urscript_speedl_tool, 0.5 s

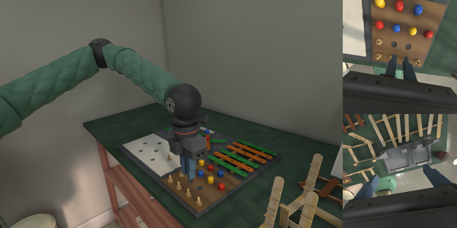R 346 168 148, 0 100 0, 55 0 -84, 110. L 18 356 499, 0 100 0, 55 1 -84, 16. Base. Camera 422, -3 34 94, 100 9 0

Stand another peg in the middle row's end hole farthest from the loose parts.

speedl(in_tool([0.000, 0.000, 0.000, 0.00, 0.00, 0.00]), a=5) # right
rq_move(0) # right
speedl(in_tool([-0.029, 0.113, 0.029, 0.00, 0.00, 0.00]), a=5) # left
rq_move(217) # left
set_base([0.000, 0.000, 0.000])
